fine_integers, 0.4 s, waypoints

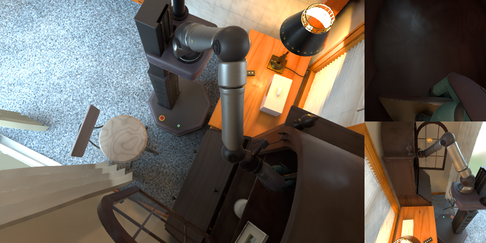R 622 -350 648, 75 43 -49, 63 -69 36, 0, tips 17 38 124, 21 54 125, 4 51 124, -12 49 121, -27 49 109. Camera 263 -490 1492, -9 18 -98, 91 42 0
62183,-34972,64811,-23826,-12156,-15535,0,1696,3833,12358,2076,5423,12507,404,5146,12389,-1245,4894,12062,-2733,4926,10898

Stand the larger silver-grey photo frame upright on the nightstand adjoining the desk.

45743,-38646,64850,-23633,-12364,-15578,0,1795,7633,10158,1924,3213,11392,495,4225,11881,-1170,4613,11947,-2707,4963,10875
